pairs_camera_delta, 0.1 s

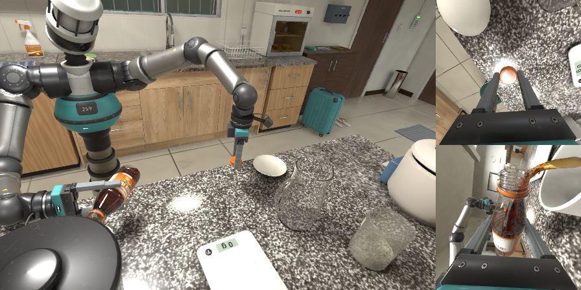R -261 132 602, 95 -7 32, -8 89 44, 64. L 62 51 783, -7 83 56, 5 56 -82, 39. Camera 599, 8 -82 -57

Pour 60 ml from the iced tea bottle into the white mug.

R: position x=+0 y=-1 z=+0 rotation rx=+0.1 ry=+0.1 rz=-0.1 grip=-6 | L: position x=-5 y=-10 z=-9 rotation rx=+0.5 ry=-7.7 rz=-4.7 grip=-7
